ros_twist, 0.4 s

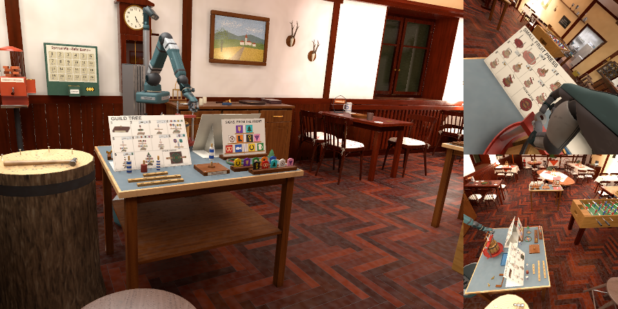R 466 -339 1008, 0 0 -100, 75 -66 0, 9, tips 17 30 107, 19 63 108, 6 45 63. Base. Camera 1009 -2580 1311, -11 96 -25, 99 13 5

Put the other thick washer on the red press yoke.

twist: {linear: {x: -0.005, y: -0.003, z: -0.005}, angular: {x: 0.00, y: 0.00, z: 0.00}}
gripper: {position: 0.000}
thumb: {thumb_x: -0.001, thumb_y: -0.003, thumb_z: 0.002}
index: {index_x: 0.000, index_y: 0.000, index_z: 0.000}
middle: {middle_x: 0.000, middle_y: 0.000, middle_z: 0.000}
cmd_vel: {linear: {x: 0.000, y: 0.000}, angular: {z: 0.000}}
